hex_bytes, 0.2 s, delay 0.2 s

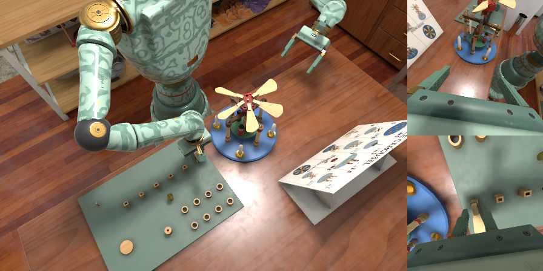R -74 952 436, 1 100 -2, -84 0 -55, 30. L 314 820 752, -56 63 -54, -69 0 72, 110. Base. Camera 1765, -4 88 48, 100 5 0

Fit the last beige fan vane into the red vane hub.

800800800800800800BA9800800800800800800000800800800
